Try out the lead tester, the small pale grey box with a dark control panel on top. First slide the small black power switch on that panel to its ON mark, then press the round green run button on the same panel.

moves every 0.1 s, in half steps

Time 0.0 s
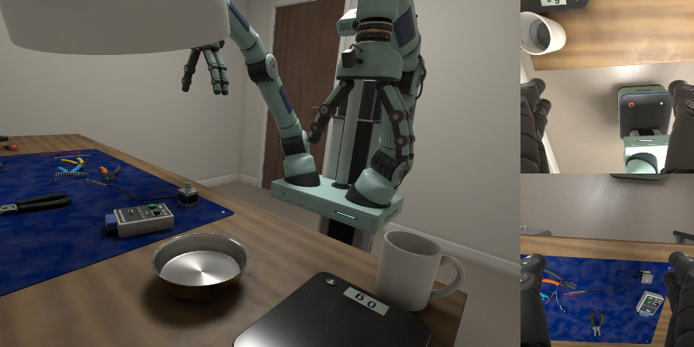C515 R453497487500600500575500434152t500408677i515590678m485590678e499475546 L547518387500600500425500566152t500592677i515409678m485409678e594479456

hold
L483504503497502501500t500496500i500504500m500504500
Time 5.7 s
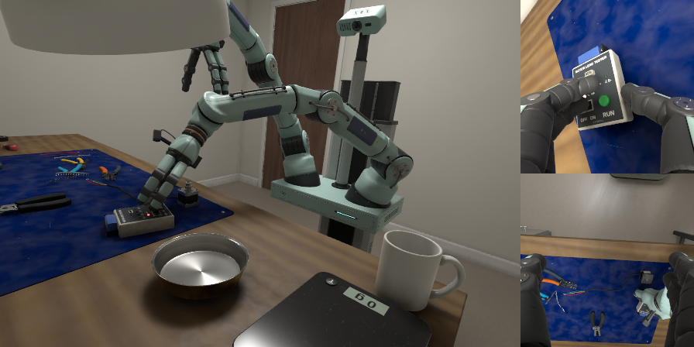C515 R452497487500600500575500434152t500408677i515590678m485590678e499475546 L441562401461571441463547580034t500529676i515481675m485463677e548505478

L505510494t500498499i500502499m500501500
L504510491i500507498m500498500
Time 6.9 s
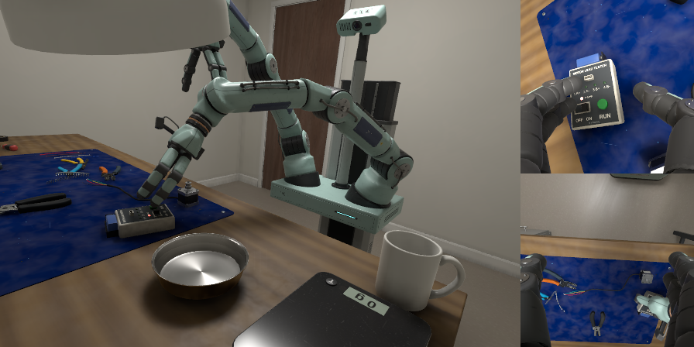C515 R453497487500600500575500434152t500408677i515590678m485590678e499474546 L440556403452576456457524587071t500546677i515458678m485447678e554503471

L480496535512500508500i500498500m500504500
L483504530508500506500m500503500
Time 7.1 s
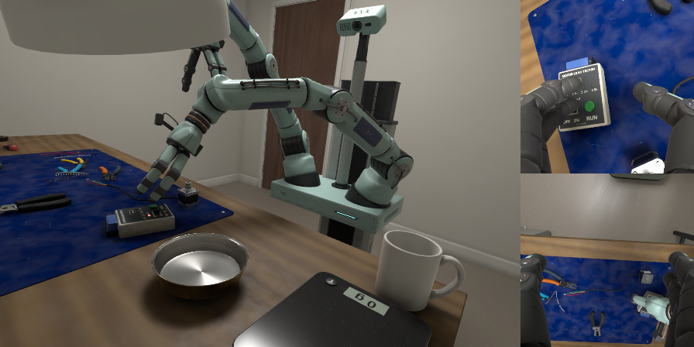C515 R452497487500600500575500434152t500408677i515590678m485590678e499474546 L438555407450576459456518588070t500546676i515457678m485449678e554503472

L489514517m500503500e503502495
L496518507m500503500e504502493
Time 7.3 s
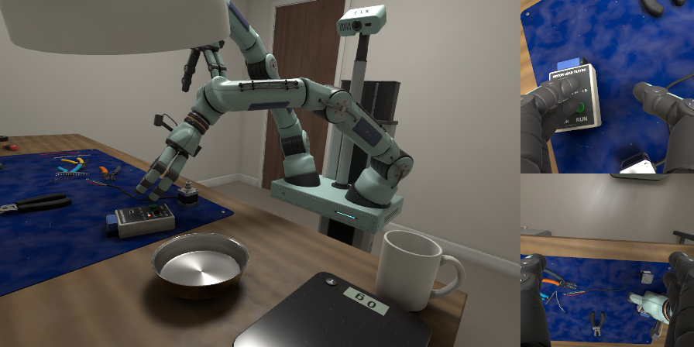C515 R452497487500600500575500434152t500408677i515590678m485590678e499475546 L436557409449576461456516588070t500546676i515456678m485451678e554503472

L500524500m500503500e502502496
L500522500m500504500
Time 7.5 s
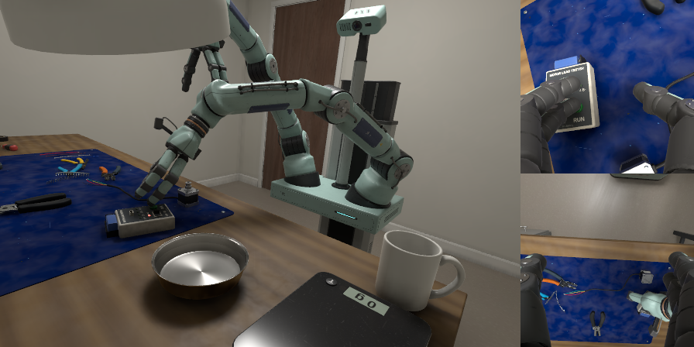C515 R452497487500600500575500434152t500408677i515590678m485590678e499475546 L436558409449576460456516588069t500546676i515456678m485452678e554503471

L499520502
Lm500505500
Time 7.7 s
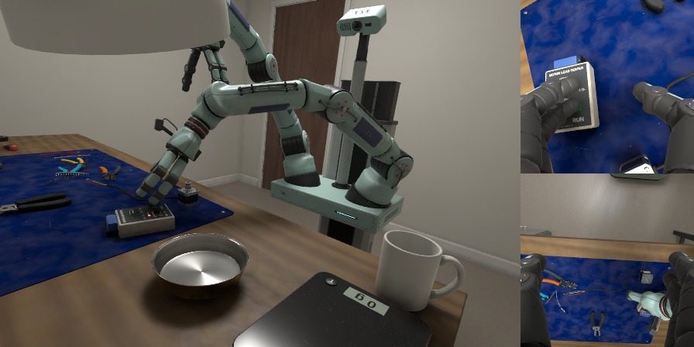C515 R453497487500600500575500434152t500408677i515590678m485590678e499475546 L436559409449576460456518588069t500546676i515456678m485452678e554502472

L500516500m500506501
hold
L500512500t500503500i500497500m500504501
